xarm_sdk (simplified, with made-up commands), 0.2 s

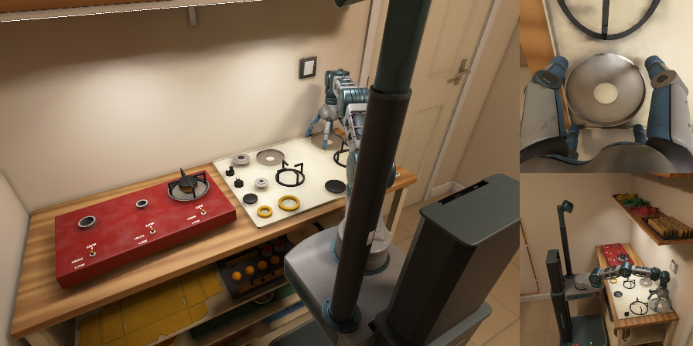R 656 -348 39, 0 1 -100, 72 70 0, 160, tips 0 -92 157, 93 0 157, 0 92 158, -93 0 158. Base. Camera -333 493 711, 74 -36 -57, -46 -89 -3
arm.set_servo_cartesian([656.0, -348.3, 39.1, 179.8, -0.3, 134.1])
arm.set_gripper_position(850)
arm.move_thumb(0.0, -92.2, 157.3)
arm.move_index(92.8, 0.0, 157.2)
arm.move_middle(0.0, 92.5, 157.8)
arm.move_ring(-92.5, 0.0, 157.7)
base.move(0.0, 0.0, 0.0)

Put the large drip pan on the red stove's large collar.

arm.set_servo_cartesian([655.6, -348.5, 23.6, 179.7, -0.1, 134.1])
arm.set_gripper_position(802)
arm.move_thumb(0.0, -87.7, 158.8)
arm.move_index(85.9, 0.0, 159.2)
arm.move_middle(0.0, 86.5, 159.8)
arm.move_ring(-86.0, 0.0, 159.7)
base.move(-0.1, 0.0, 0.0)
